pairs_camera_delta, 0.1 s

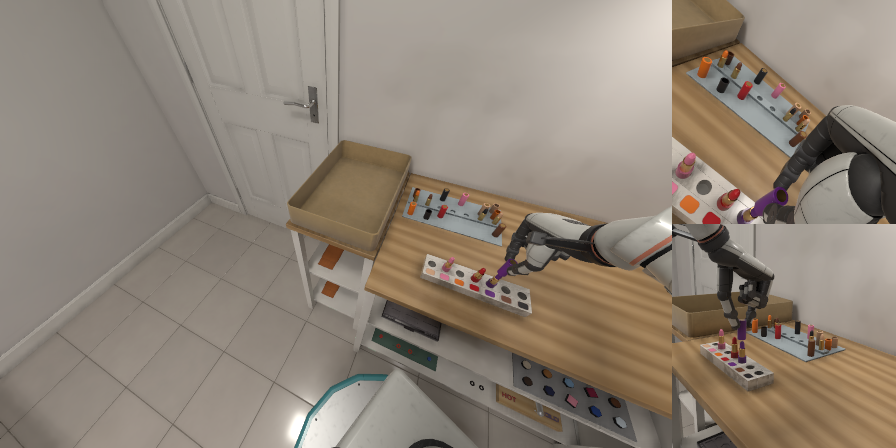R 425 93 546, 1 66 75, 33 -71 62, 5, tips 22 48 176, 23 84 178, 9 64 89, -15 61 79, -31 59 72. Base. Camera 611, 0 -66 -75

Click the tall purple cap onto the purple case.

position x=+0 y=+3 z=+0 rotation rx=+0.9 ry=+0.4 rz=-0.3 grip=-5 thumb thumb_x=+3 thumb_y=+21 thumb_z=-6 index index_x=+3 index_y=-21 index_z=-7 middle middle_x=+0 middle_y=-1 middle_z=+0 ring ring_x=+0 ring_y=+0 ring_z=+0 little little_x=+1 little_y=-1 little_z=+1 | base forward=+0 left=+0 turn_left=+0.0
